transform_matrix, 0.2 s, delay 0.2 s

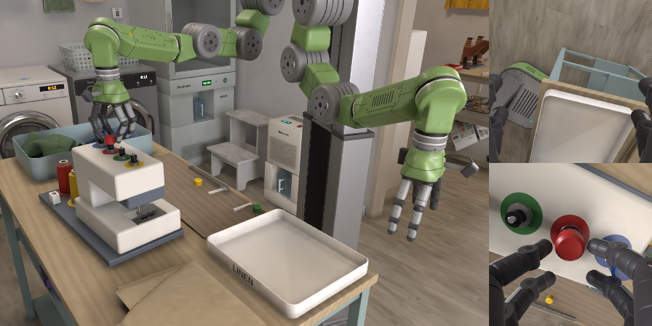R 595 50 1046, 0 0 -100, 75 -66 0, 33, tips 18 -25 147, 18 24 146, -18 24 147, -18 -24 146. L 47 587 998, 0 0 -100, 84 55 0, 126, tips 18 74 147, 18 -74 147, -18 -74 147, -18 74 147. Base. Camera 619 1169 1422, -31 -87 -39, -94 33 1
right matrix: 0.656 0.754 0.001 0.595 0.754 -0.656 -0.002 0.050 -0.001 0.002 -1.000 1.046; gripper: 0.033; thumb: 0.018 -0.025 0.147; index: 0.018 0.024 0.146; middle: -0.018 0.024 0.147; ring: -0.018 -0.024 0.146
left matrix: -0.548 0.836 -0.001 0.047 0.836 0.548 -0.001 0.587 -0.001 -0.002 -1.000 0.998; gripper: 0.126; thumb: 0.018 0.074 0.147; index: 0.018 -0.074 0.147; middle: -0.018 -0.074 0.147; ring: -0.018 0.074 0.147
base: 0.000 0.000 0.000

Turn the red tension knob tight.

right matrix: 0.652 0.758 -0.001 0.596 0.758 -0.652 -0.002 0.050 -0.002 0.001 -1.000 1.041; gripper: 0.029; thumb: 0.018 -0.022 0.147; index: 0.018 0.022 0.146; middle: -0.018 0.021 0.147; ring: -0.018 -0.022 0.146
left matrix: -0.548 0.836 0.000 0.047 0.836 0.548 -0.001 0.587 -0.001 -0.001 -1.000 0.998
